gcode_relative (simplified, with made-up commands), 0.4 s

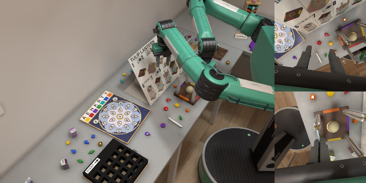R 402 -93 171, 0 0 -100, 79 -61 0, 2. L 606 -98 263, 0 1 -100, -97 -24 0, 40. Base. Camera 719 954 1176, 1 -68 -73, -100 -1 -1

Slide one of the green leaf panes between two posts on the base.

T1 G91 G1 X-0.2 Y0.3 Z-64.1 A0.2 B-0.2 C-0.1 S0.1
